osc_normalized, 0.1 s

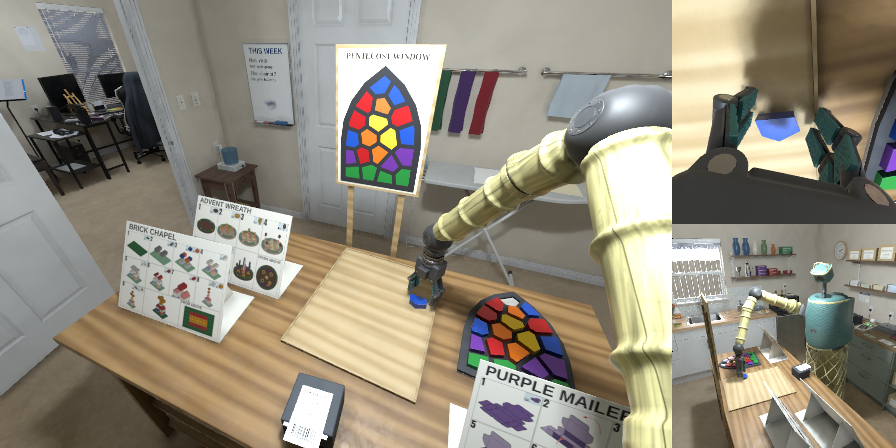R 798 -305 913, 0 0 -100, -77 -63 0, 75. Base. Head 0 33. Camera 139 -1 1626, 83 0 -55, 0 -100 0

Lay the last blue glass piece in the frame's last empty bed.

[0.006, 0.000, -0.018, 0.000, 0.000, 0.000, -0.34, 0.000, 0.000, 0.000, 0.000, 0.000]
